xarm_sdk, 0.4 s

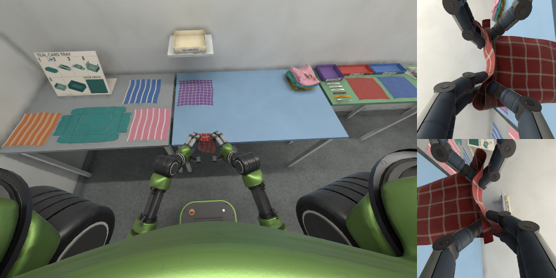R 454 -45 1002, 86 50 -13, 15 0 99, 0, tips 0 -5 144, 12 7 146, -12 8 146. L 456 33 995, 84 -53 -13, -15 0 -99, 0, tips 0 6 143, 12 -6 145, -12 -8 145. Base. Camera 96 -3 1634, 48 -2 -88, -4 -100 0
right.set_servo_cartesian([454.0, -44.6, 1001.7, 97.4, -4.4, 119.8])
right.set_gripper_position(0)
right.move_thumb(0.0, -5.4, 143.9)
right.move_index(11.5, 7.1, 145.9)
right.move_middle(-11.5, 7.8, 145.8)
left.set_servo_cartesian([455.8, 33.1, 994.7, -97.4, -4.4, -121.5])
left.set_gripper_position(0)
left.move_thumb(0.0, 5.7, 143.3)
left.move_index(11.5, -6.2, 145.3)
left.move_middle(-11.5, -7.5, 145.0)
base.move(0.0, 0.0, 0.0)

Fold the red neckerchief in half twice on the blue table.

right.set_servo_cartesian([448.2, -44.3, 1002.3, 96.9, -4.1, 119.9])
right.set_gripper_position(4)
right.move_thumb(0.0, -0.5, 141.7)
right.move_index(11.5, 1.5, 143.8)
right.move_middle(-11.5, 3.5, 144.3)
left.set_servo_cartesian([450.1, 33.4, 995.5, -96.9, -4.1, -121.5])
left.move_thumb(0.0, -7.8, 136.4)
left.move_index(11.5, 5.4, 140.2)
left.move_middle(-11.5, 3.6, 140.1)
base.move(0.1, 0.0, 0.0)
